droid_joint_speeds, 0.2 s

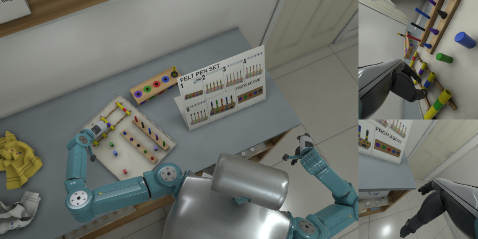R joints 68 43 -39 140 49 -114 64, 463 -193 137, 0 1 -100, 100 0 0, 96, tips 15 -12 123, 21 106 124, 4 106 125. L joints 94 137 -105 104 131 -30 -90, 237 661 37, 18 39 -90, -94 34 -4, 12, tips 16 -28 124, 16 -66 125, 7 -43 74. Torso joints 178. Base. Camera -74 121 1384, 35 15 -93, 40 -92 0

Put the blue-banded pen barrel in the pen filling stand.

[0.01, 0.00, 0.00, 0.00, 0.00, -0.01, 0.00, 0.00, 0.000, 0.000, 0.000, 0.000, 0.000, 0.000, 0.000, 0.000, 0.000, 0.03, -0.05, -0.15, -0.04, 0.11, 0.10, -0.16, 0.87, 0.000, 0.000, 0.000, 0.000, 0.000, 0.000, 0.000, 0.000, 0.000, -0.001, 0.000, 0.000, 0.00]
